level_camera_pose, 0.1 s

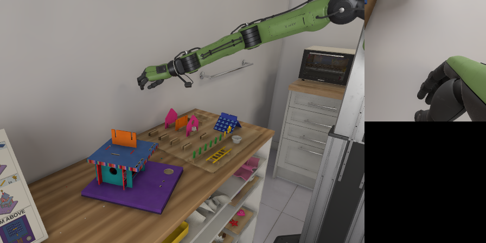R -145 311 1099, -49 67 56, -85 -24 -47, 18, tips 15 30 125, 24 63 125, 6 63 126, -10 40 66. Base. Camera 1439, 1 39 92, 100 -3 0
R464578525451567556415476453018t500500500i500500500m500500500r500500500 B500500500

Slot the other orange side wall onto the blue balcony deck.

R466582531461569560408477467018t500499500i500501500
